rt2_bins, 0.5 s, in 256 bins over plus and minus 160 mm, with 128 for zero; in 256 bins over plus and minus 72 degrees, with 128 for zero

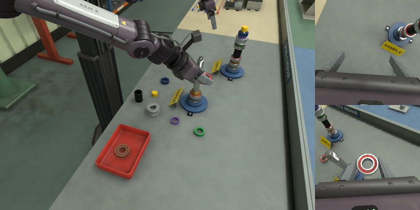R 512 -127 1048, 52 56 -64, 74 -68 0, 50. L 380 363 1021, 30 17 -94, 50 -87 0, 110. Base. Camera 648 -691 1477, -35 61 -71, 88 48 -1

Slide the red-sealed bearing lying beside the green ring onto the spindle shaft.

0 97 184 158 128 128 136 162 128 128 128 128 128 128 0 128 128 128
